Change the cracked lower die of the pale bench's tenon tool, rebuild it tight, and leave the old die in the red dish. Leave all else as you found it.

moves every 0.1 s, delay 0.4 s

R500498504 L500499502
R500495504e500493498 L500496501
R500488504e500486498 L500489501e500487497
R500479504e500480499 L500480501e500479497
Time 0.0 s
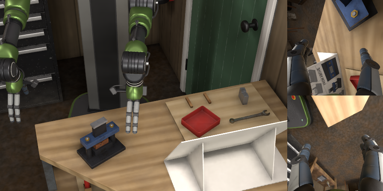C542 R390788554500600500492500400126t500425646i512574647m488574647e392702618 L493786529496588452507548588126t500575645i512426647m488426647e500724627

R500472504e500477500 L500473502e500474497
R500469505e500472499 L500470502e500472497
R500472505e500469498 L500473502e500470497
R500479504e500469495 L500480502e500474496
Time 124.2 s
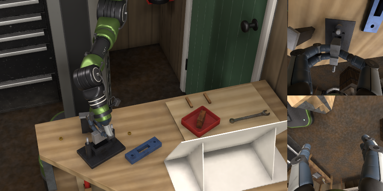C542 R361776514500600500492500400126t500425646i512574647m488574647e363688578 L464801528494599508562510422013t500515628i512484630m488484630e472731622

hold
hold
hold
L501498501
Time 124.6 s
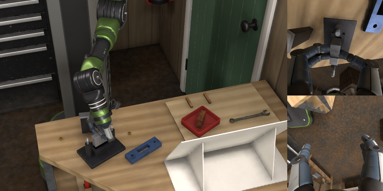C542 R361776514500600500492500400126t500425646i512574647m488574647e363688578 L464803528494600508562510422013t500515628i512484630m488484630e472731622

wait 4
L500500501500500501500
L500502501
L501504500
L501505500500500501500
L500505500
L500505501m500515491
L500504502
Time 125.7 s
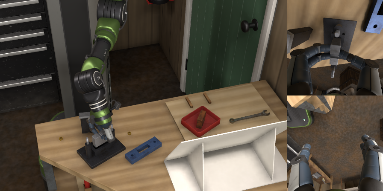C542 R361776514500600500492500400126t500425646i512574647m488574647e363688578 L464804528493599508562510422013t500515628i512484630m488484630e472731622

L500504502
L500504501
L500505501
L500505501
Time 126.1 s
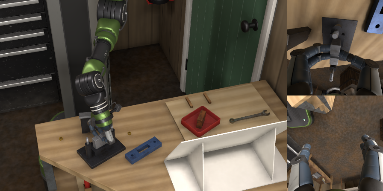C542 R361776514500600500492500400126t500425646i512574647m488574647e363688578 L464806528493599508562511422013t500515628i512484630m488484630e472731621

L500504501
L500504501
L500504501
L500504501
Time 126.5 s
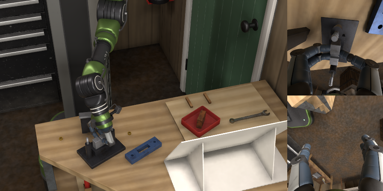C542 R361776514500600500492500400126t500425646i512574647m488574647e363688578 L464808528493599508562511422013t500515628i512484630m488484630e472731621

L500504501
hold
hold
hold
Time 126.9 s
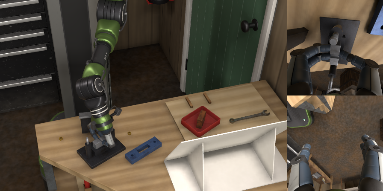C542 R361776514500600500492500400126t500425646i512574647m488574647e363688578 L464810528493599508562511422013t500515628i512484630m488484630e472731620

hold
L500500501t500488494i500511495m500511494
L500500501500499500500t500496498i500504498m500504498
Lt500501500i500499500m500499500
